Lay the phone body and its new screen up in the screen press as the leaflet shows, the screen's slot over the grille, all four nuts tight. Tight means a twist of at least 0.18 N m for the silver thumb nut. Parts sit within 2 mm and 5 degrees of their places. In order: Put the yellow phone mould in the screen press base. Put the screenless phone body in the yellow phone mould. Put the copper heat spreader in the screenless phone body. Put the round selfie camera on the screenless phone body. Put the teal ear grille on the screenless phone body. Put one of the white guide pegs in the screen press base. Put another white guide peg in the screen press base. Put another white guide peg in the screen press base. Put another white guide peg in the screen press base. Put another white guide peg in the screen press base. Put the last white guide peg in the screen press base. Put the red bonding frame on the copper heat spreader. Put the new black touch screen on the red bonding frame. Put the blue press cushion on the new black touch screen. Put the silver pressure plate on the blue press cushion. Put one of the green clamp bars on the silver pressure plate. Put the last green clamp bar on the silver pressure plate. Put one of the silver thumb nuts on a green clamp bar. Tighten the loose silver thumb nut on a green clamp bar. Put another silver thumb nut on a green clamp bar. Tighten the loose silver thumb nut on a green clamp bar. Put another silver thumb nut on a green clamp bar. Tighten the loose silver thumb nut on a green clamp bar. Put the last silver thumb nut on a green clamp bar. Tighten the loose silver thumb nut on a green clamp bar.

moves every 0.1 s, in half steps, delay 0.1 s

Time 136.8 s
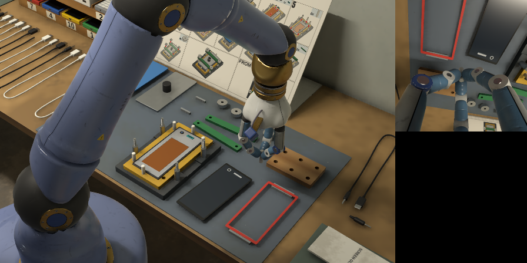C541 R535695458501600500442501582003t500491646i508505646m492504646e487588412

R394488495500494503500
R394490495499492501500
R394488495499492501500
R397488495500492503500
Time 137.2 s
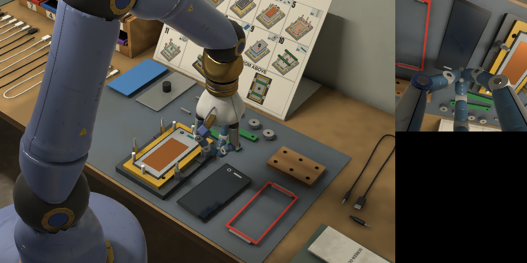C541 R513693457502600500438501579003t500491646i508505646m492504646e472581409

R398492497500492503500
R410506497500494503500
R425524496500494503500
R449540498
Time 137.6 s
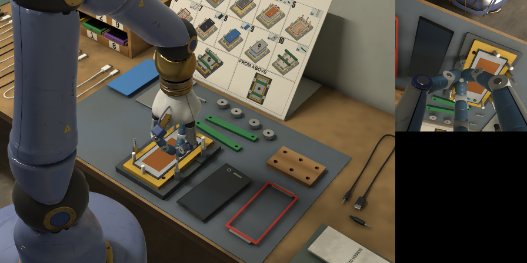C541 R493693456501600500435501576003t500491646i508505646m492504646e458578405

R472550499
R490544501
R496530501
R497514500
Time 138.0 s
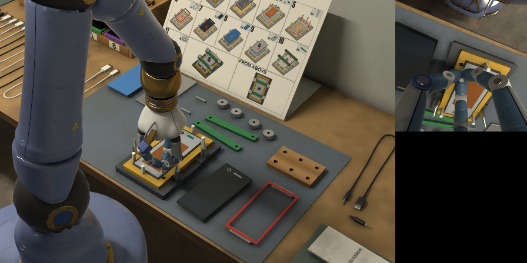C541 R488702456500600500433500575003t500491646i508505646m492504646e461579408

hold
hold
hold
R503506500499500501500
R506512500496500504500
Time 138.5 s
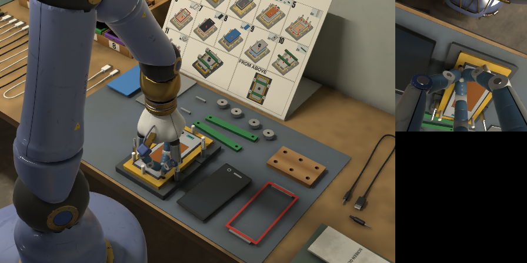C541 R488703456500600500433500575003t500491646i508505646m492504646e463579409

R504514502
R501510501
R500510500i486490490
R500512500
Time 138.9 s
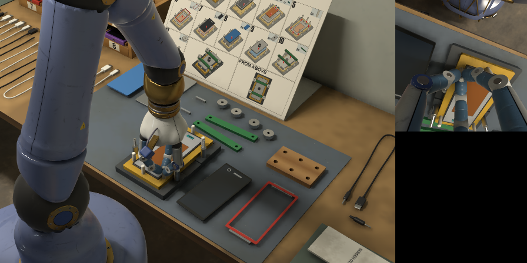C541 R488706456498600498433500575003t500491646i508505646m492504646e466580411

R500510500
hold
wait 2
Rt500506497i492495495m508496495
Rt500501500i499500500m501500500
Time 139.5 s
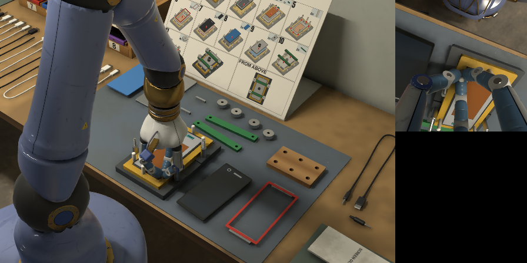C541 R488708456498600498433500575003t500491646i508505646m492504646e468581412

Rt500499500i501500500m499500500
Rt500498500i501500500m499501500
Rt500498499i502501499m499501499
Rt500498499m498501499
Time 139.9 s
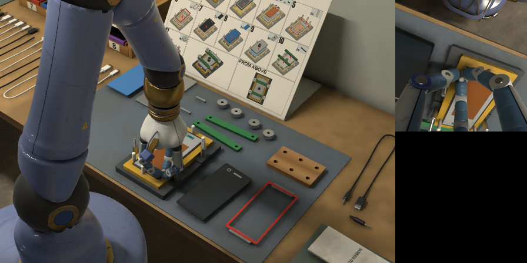C541 R488708456498600498433500575007t500489646i510506647m490505647e468581412

Rt500494500i505503500m495503500
hold
Rt500496501m496502501
hold
